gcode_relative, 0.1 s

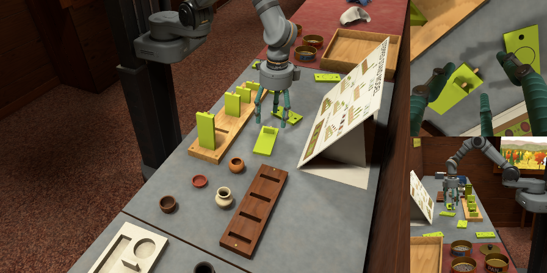R 584 -168 43, 0 0 -100, -13 99 0, 81. Base. Camera 826 -985 684, -41 64 -65, 87 49 -7

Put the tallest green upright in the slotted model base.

G91 G1 X0.2 Y-0.3 Z-7.6 A0.0 B0.1 C-0.1 S77.4
